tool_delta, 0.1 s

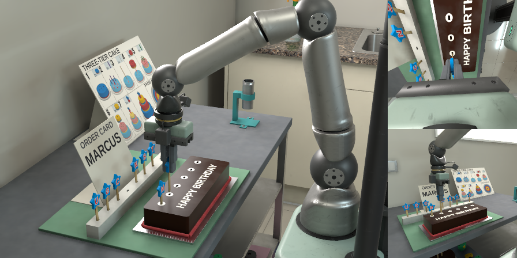R -59 660 1331, 0 100 0, 93 0 -36, 7. Camera 1688, 0 39 92, 100 0 0

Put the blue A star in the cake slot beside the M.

R500500505500500500501
